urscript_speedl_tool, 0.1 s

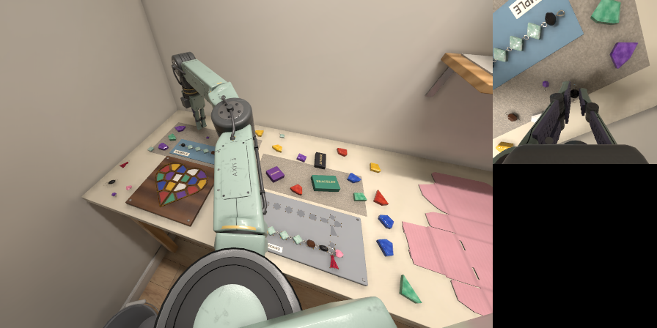R -213 463 657, 0 100 0, -68 0 74, 14. Base. Head -11 49. Camera 1291, 0 75 66, 100 0 0

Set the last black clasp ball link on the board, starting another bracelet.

speedl(in_tool([0.032, -0.163, -0.038, -0.01, -0.02, -0.72]), a=5)
rq_move(232)
set_base([0.000, 0.000, 0.00])
set_head([0.00, 0.00])
